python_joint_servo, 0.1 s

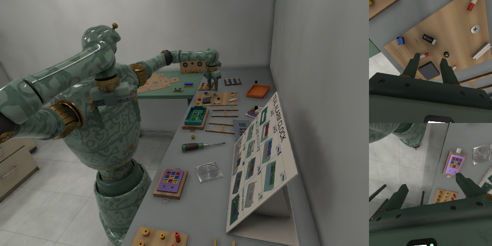R joints 147 49 -91 127 -90 120 -86, 346 -181 1081, -1 0 -100, 82 57 -1, 110. L joints 91 93 -77 90 125 -109 -86, 407 602 873, -1 1 -100, 88 -47 -2, 47. Torso joints 205. Base. Camera 820 -619 1404, -41 75 -51, 91 40 -12
right.servo_j([2.558, 0.852, -1.592, 2.211, -1.566, 2.099, -1.493])
right.gripper.move(0.110)
left.servo_j([1.589, 1.623, -1.351, 1.565, 2.186, -1.907, -1.508])
left.gripper.move(0.047)
torso.move(0.205)
base.move(0.000, 0.000, 0.000)

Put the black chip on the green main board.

left.servo_j([1.565, 1.600, -1.369, 1.448, 2.146, -1.838, -1.767])
base.move(0.000, 0.000, -0.001)
